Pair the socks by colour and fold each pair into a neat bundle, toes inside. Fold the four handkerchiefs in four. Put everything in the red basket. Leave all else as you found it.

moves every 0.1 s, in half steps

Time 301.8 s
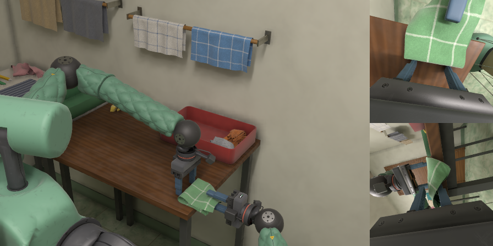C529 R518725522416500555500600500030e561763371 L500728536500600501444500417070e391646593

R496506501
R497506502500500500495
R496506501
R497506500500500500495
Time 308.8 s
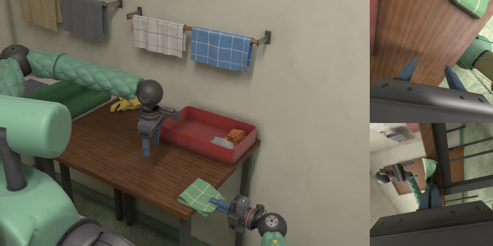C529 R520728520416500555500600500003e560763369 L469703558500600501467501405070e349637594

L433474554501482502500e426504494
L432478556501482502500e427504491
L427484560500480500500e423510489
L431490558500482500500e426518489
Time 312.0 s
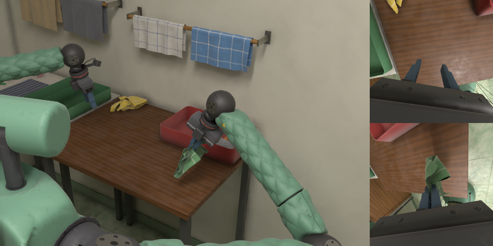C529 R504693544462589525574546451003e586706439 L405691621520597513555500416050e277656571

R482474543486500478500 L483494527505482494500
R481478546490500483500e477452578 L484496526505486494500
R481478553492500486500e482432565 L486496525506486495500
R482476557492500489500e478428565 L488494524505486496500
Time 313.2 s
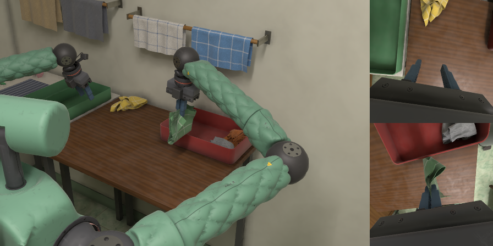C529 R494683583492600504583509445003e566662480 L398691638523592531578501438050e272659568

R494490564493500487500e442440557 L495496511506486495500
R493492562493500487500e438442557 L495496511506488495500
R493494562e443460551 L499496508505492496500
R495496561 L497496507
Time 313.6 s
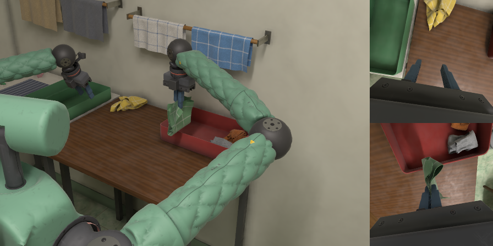C529 R492681597499600499584500445003e556650489 L397691640523590536583501444050e271660567

R495500558502500499500 L499496506502500499500
R493496559 L499494506502500499500
R495498558 L499496506503500498500
R497498557 L498496504
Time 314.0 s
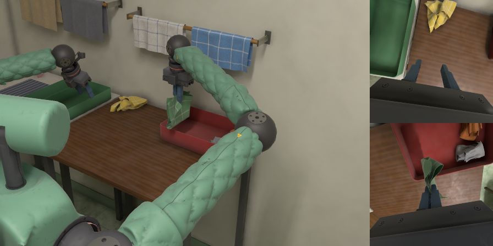C529 R491682611500600500584500445003e547649498 L396691643525589538583500445050e271660567

R497500554 L500496503503500498500
R497502554
R501504553 L500496500502500499500
R501506553 L501494502502500499500
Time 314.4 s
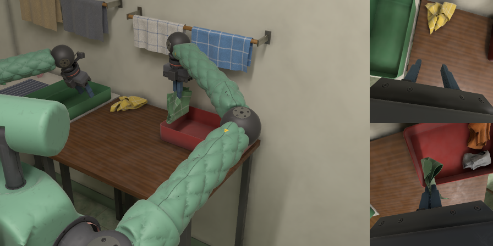C529 R491683622500600500584500445003e537650505 L396691643525589538583500445050e270661567

R502504543
R501504529 L500496497502500499500
R502500513
L500494497
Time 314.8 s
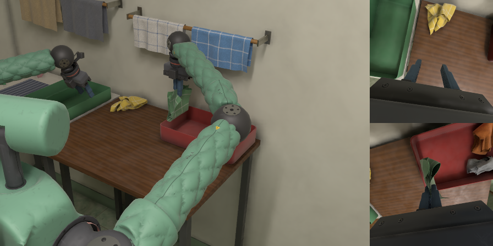C529 R491684629500600500584500445003e531650510 L396691644526588539583500445050e270661566

hold
hold
hold
hold
R502496496 L501496494
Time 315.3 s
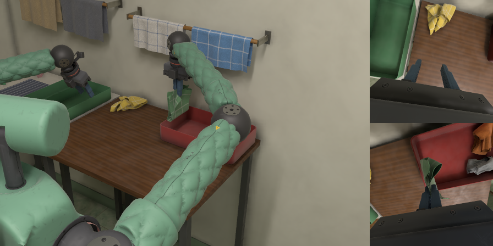C529 R491684629500600500584500445003e531650510 L396691644526588539583500445050e270661566

R504496495
hold
hold
R499498496
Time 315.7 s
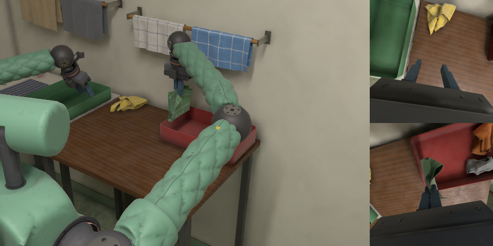C529 R491684629500600500584500445003e531650509 L396691643526588539583500445050e270661566

hold
hold
R500496497
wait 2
R499504498
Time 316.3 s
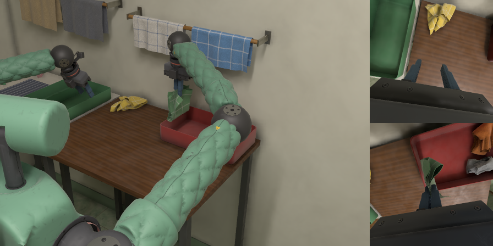C529 R491684629500600500584500445003e531650509 L396691643526588539583500445050e270661566

R498512501
R499524506
R500530507
R500532507
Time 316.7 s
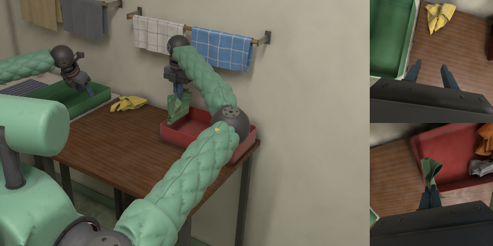C529 R491689630500600500584500445003e531653511 L396691644526588539583500445050e270661566

R500532507
R499532508
R499532508
R497526507
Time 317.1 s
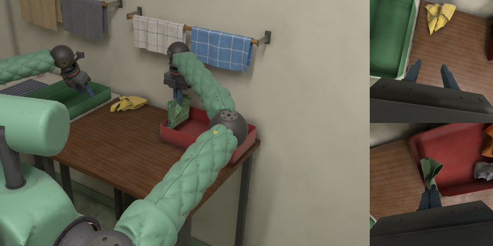C529 R491695632500600500584500445003e529656512 L396691643526588539583500445050e270661566

R498518504
R500506500
hold
hold
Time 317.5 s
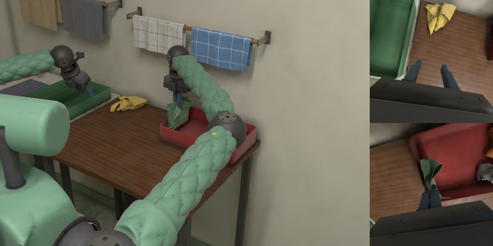C529 R491699634500600500584500445003e529658513 L396691643526588539583500445050e270661566

hold
hold
hold
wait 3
R502502496
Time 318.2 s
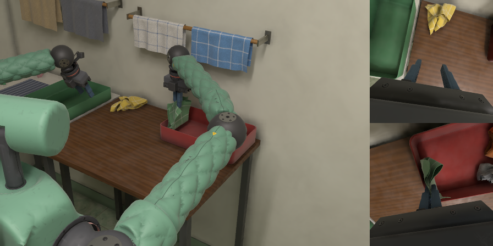C529 R490699634500600500584500445003e529658513 L396691643526588539583500445050e270661566

R505508494
R509516491
R512518489
R513516488501500502500
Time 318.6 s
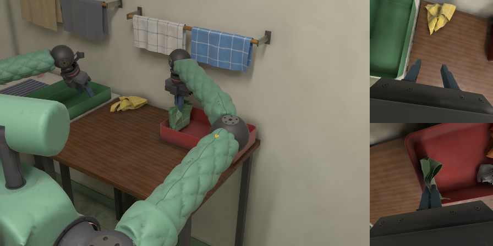C529 R492703632500600500584500445003e531660512 L396691644526588539583500445050e270661566

R517510485502500503500
R518506484505500506500
R520504483506500508500
R523504484504500509500
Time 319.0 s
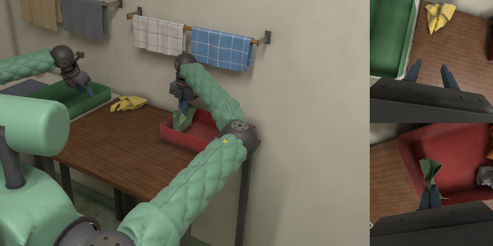C529 R496705630496600503583505445003e537662508 L396691643526588539583500445050e270661566

R522504482503500508500
R523506484505500506500 L500496497
R518508484505500506500
R518510484505500506500
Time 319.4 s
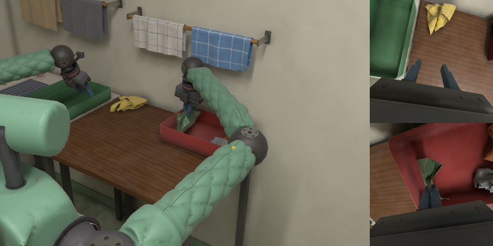C529 R500707627490599506583511445003e544665503 L396691643526588539583500445050e270661566

R518510484505500506500
R519512486505500506500
R519514486503500508500
R517514485503500508500
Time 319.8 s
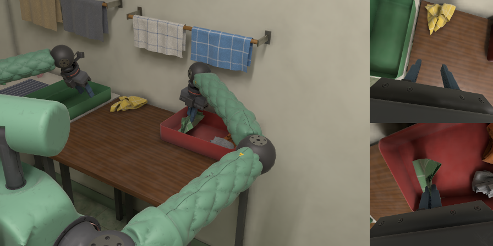C529 R504711625486599509582517446003e549669499 L396691643526588539583500445050e270661566

R517512485505500506500
R517512485505500506500
R517516485506500508500
R516518488506500508500
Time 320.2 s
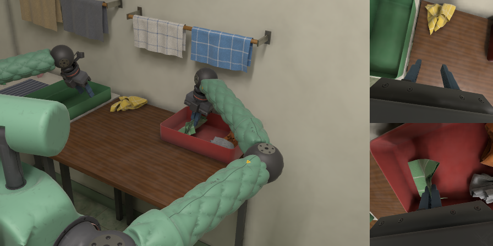C529 R508714622481597513581523446003e554673495 L396691643526588539583500445050e270661566

R515518489506500508500
R513514488506500508500
R512516489506500508500
R510516490506500508500
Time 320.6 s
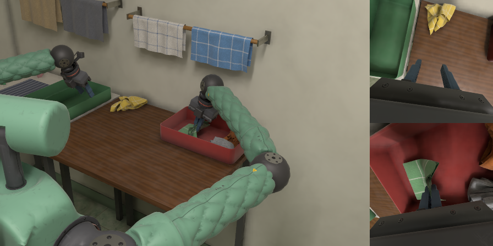C529 R510718621476596516580529447003e558678491 L396691643526588539583500445050e270661566

R508516494506500508500
R504516495505500506500
R500516497
R499514498501500502500
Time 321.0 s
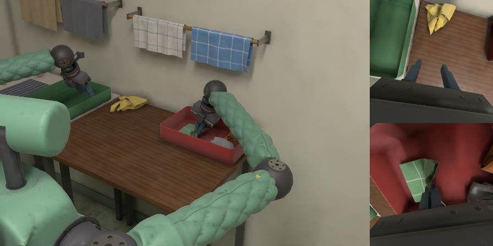C529 R511722620472594519579534448003e560682488 L396691643526588539583500445050e270661566

R496512501
R496510501
R496508501
R496508501
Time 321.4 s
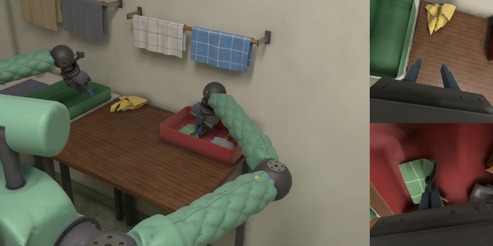C529 R510724621471594519579534448003e560683489 L396691643526588539583500445050e270661566

hold
R499500498500500500504
hold
hold
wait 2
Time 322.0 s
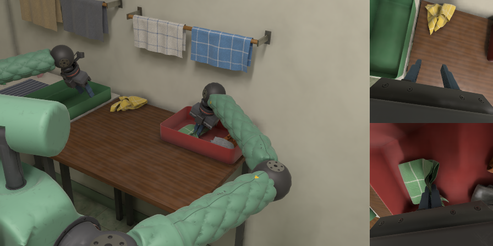C529 R510724621472594519579534448003e560684489 L396691643526588539583500445050e270661566

R502498496500500500522
R504496495
R506494495
R506494495
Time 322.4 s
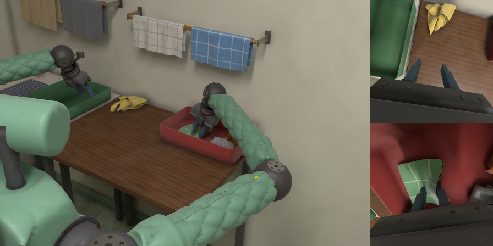C529 R510724621472594519579534448025e560684488 L396691643526588539583500445050e270661566

hold
hold
hold
R504496495
R509496491
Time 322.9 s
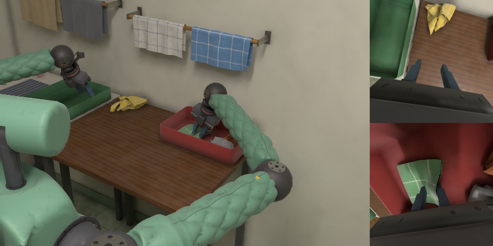C529 R511724620472594519579534448025e560684488 L396691643526588539583500445050e270661566

R515494487
R519492486
R521490485
R520490483
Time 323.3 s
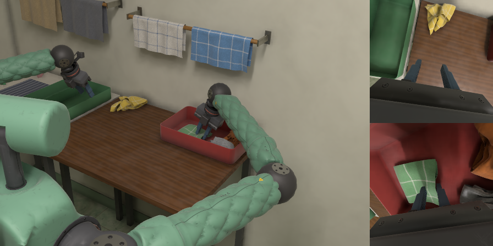C529 R515724618472594519579534448025e563684485 L396691643526588539583500445050e270661566

R522488482
R523486484
R521482485
R517476485
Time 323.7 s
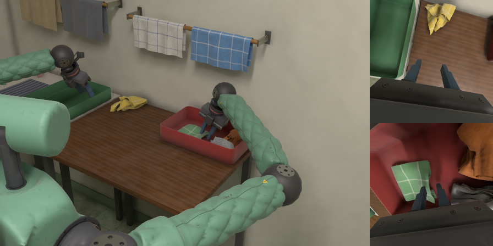C529 R519721615472594519579534448025e565683482 L396691643526588539583500445050e270661566

R514464485498500497500e496476508
R510452483495500494500
R506438481493500490500
R502434479493500490500
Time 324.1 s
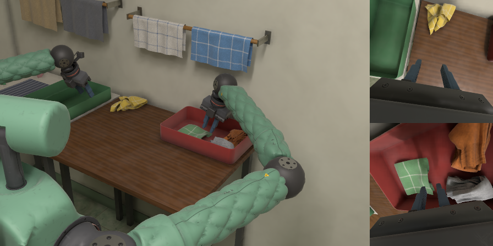C529 R521713612475596516580529447025e566676481 L396691643526588539583500445050e270661566

R496432478493500487500
R493434473491500484500
R485436469488500484500
R481438470489500485500
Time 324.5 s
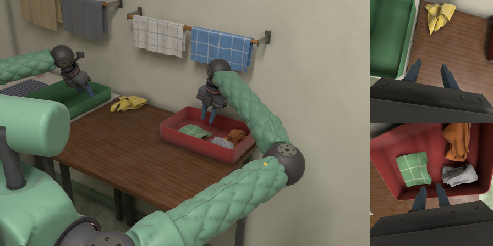C529 R519698607486599509582516446025e565665482 L396691643526588539583500445050e270661566

R480446472491500487500
R484462477493500490500
R492478486
R500492493499500498500
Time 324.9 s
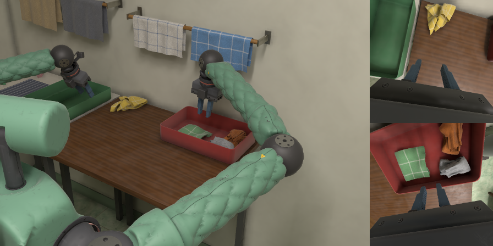C529 R516692603492600505583509445025e563659483 L396691643526588539583500445050e270661566

hold
hold
L504496502502506503490
L507496507505512506500
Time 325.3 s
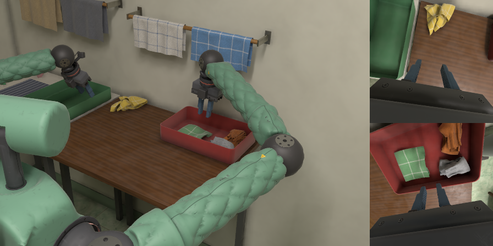C529 R516692603492600505583509445025e563658483 L397691644526588539582501443050e270661566

L509496513505520511500
L510498517505526514500
L512498521506528515500
L514498522508528514500
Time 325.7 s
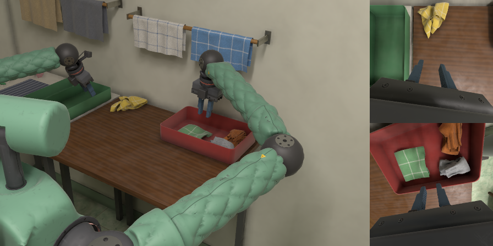C529 R516692603492600505583509445025e563658483 L399691648524589538570512429040e274659569

L511498522508528514500e530486521
L511498522507528517500e530484521
L511498522507528517500e534486523
L509500523506528515500e528488519
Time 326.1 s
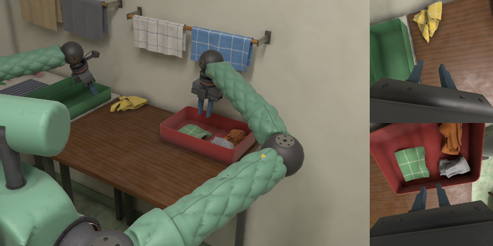C529 R516692603492600505583509445025e563658483 L401692654522590538552522417040e278657572

L510500525508528514500e528492519
L510498525508528514500e532490521
L509500523506528515500
L509498526506528515500
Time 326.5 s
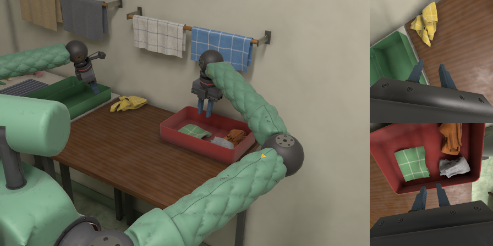C529 R516692603492600505583509445025e563658483 L403692659520590538531530410040e282655575

L509500526508528514500
L509500526508528514500
L509500526509528513500
L510500527513528511500
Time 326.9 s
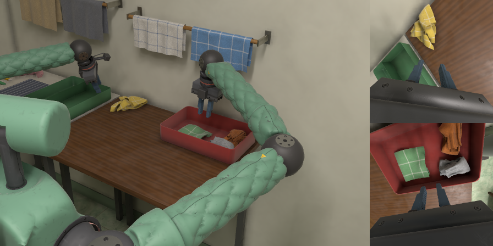C529 R516692603492600505583509445025e563658483 L405693665519590539509538408040e286654577

L510502527515530507500
L508504529515528504500
L507506530514528502500
L507506530515528504500e514504509
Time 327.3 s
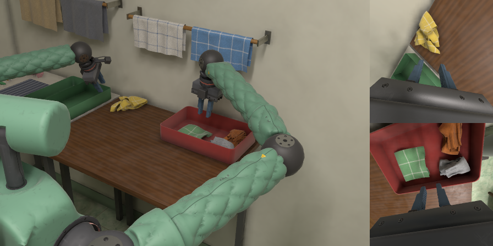C529 R516692603492600505583509445025e563658483 L407695672525587543489547412040e287656578

L507508530515528504500
L508508531515528504500
L506512533514530502500
L506514533514530502500
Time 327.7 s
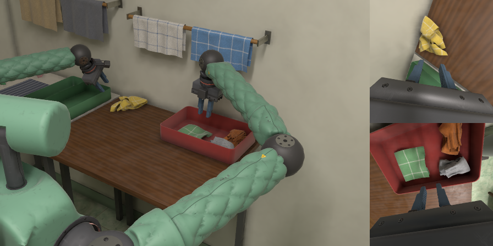C529 R517692603492600505583509445025e563658483 L408698679532583546470555422040e288657579

L503514532517528503500
L505514534517528503500
L505514534515528504500
L503514532514528502500e519510513
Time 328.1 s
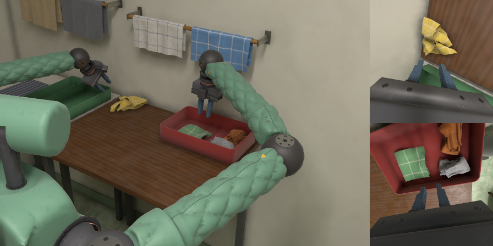C529 R516692603492600505583509445025e563658483 L409702687540579547454562436040e288660580

L502514526514524502500e519508513
L501508519511516502500
L503502508506508501500
hold
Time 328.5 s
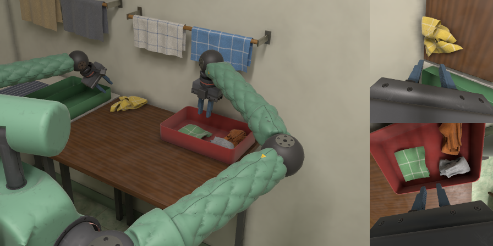C529 R516692603492600505583509445025e563658483 L409704691544576547447565445040e289661580

hold
hold
L501496494496496498495
L500496490492490496500
L501496487487482492500
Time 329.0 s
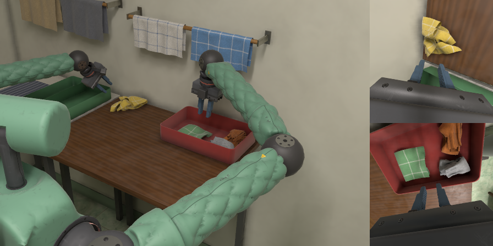C529 R516692603492600505583509445025e563658483 L409704690543577547451564440035e289661580

L501496484484478492500
L503498483483476490500
L502498482483476490500
L500498483483476490500
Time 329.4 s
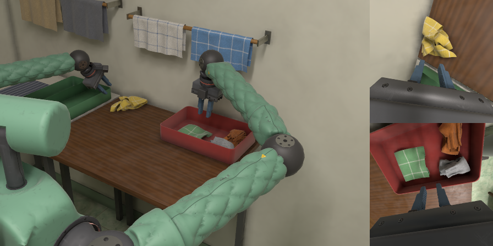C529 R516692603492600505583509445025e563658483 L409705687541580544467558426035e289661580

L501498484480474490500
L501498484480474490500e516496508
L501498484481476491500e516496508
L501498484483476490500e516494508
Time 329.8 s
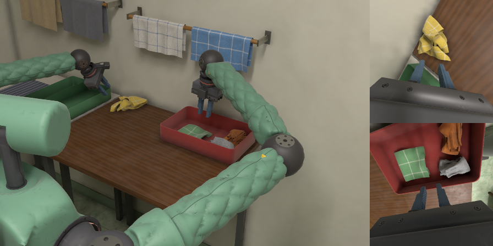C529 R516692603492600505583509445025e563658483 L410705684540582540486549414035e290660580

L503498483483474490500
L501498484483474490500
L503498483480476490500
L502500486482476488500
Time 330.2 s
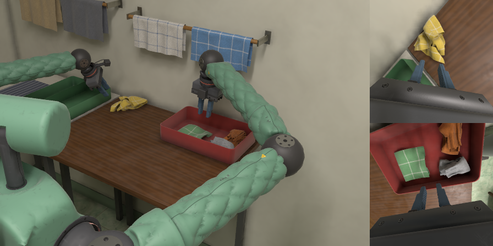C529 R516692603492600505583509445025e563658483 L410706682539585536506537407035e290659580

L502500486483474490500
L501498484483476490500
L503496483483476490500
L502498486482476488500
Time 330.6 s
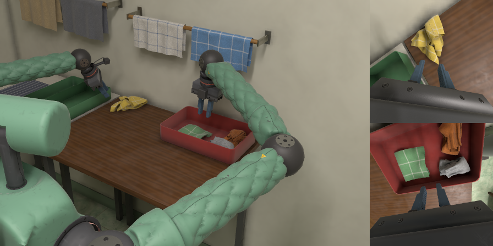C529 R516692603492600505583509445025e563658483 L410706679539586533525525406035e290660580

L502500486482474488500
L502500489486474488500
L502500489491472487500e509498506
L503504490493472487500
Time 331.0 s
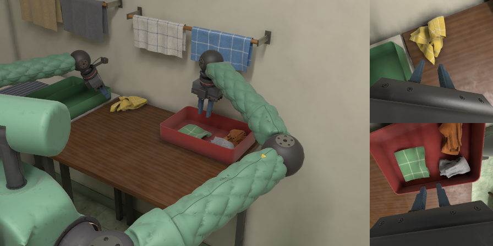C529 R516692603492600505583509445025e563658483 L410707677540586532542514410035e289660580

L501504492495472486500
L500510490495472486500
L501510492497470485500
L501512492498470487500
